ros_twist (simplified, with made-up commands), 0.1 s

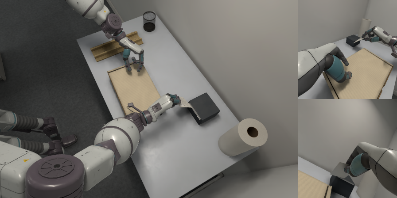R 865 -335 157, 79 2 -61, 61 1 79, 0, tips 21 51 152, 25 67 154, 9 55 79. L 754 -51 145, -28 -51 -81, -90 44 3, 13, tips 21 -35 153, 23 -82 155, 9 -55 93. Base. Camera 573 -627 992, 19 39 -90, 90 -43 0

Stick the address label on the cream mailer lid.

right_twist: {linear: {x: -0.147, y: 0.192, z: 0.043}, angular: {x: -0.02, y: -0.08, z: -0.05}}
right_gripper: {position: 0.000}
right_thumb: {thumb_x: 0.000, thumb_y: 0.000, thumb_z: 0.000}
right_index: {index_x: 0.000, index_y: 0.000, index_z: 0.000}
right_middle: {middle_x: 0.000, middle_y: 0.000, middle_z: 0.000}
left_twist: {linear: {x: 0.000, y: 0.000, z: 0.000}, angular: {x: 0.00, y: 0.00, z: 0.00}}
left_gripper: {position: 0.014}
left_thumb: {thumb_x: 0.000, thumb_y: 0.000, thumb_z: 0.000}
left_index: {index_x: 0.000, index_y: 0.000, index_z: 0.000}
left_middle: {middle_x: 0.000, middle_y: 0.000, middle_z: 0.000}
cmd_vel: {linear: {x: 0.000, y: 0.000}, angular: {z: 0.00}}
